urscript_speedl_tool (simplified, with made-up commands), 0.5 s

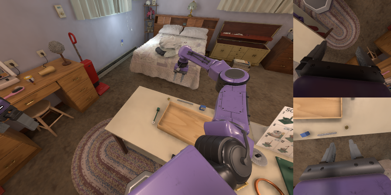R 250 471 638, 0 100 0, -94 0 35, 44. L -471 335 166, 0 100 0, -100 0 -9, 94. Base. Head -32 47. Camera 1485, 0 73 68, 100 0 0

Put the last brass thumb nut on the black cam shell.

right: speedl(in_tool([-0.001, -0.004, 0.000, 0.00, 0.00, 0.00]), a=5)
right: rq_move(136)
left: speedl(in_tool([-0.002, -0.001, 0.001, 0.00, 0.00, 0.00]), a=5)
left: rq_move(0)
set_base([0.001, 0.000, 0.043])
set_head([0.00, 0.00])
